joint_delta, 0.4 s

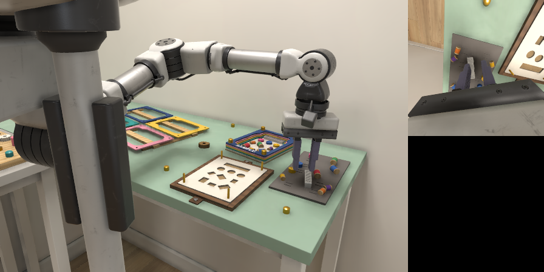R joints 9 106 87 100 73 90 64, 491 -440 60, 0 0 -100, -13 99 0, 25. Torso joints 542. Base. Camera -205 -377 371, 91 23 -35, 25 -97 1

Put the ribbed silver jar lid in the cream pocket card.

R512485507462515505591500 B500500500
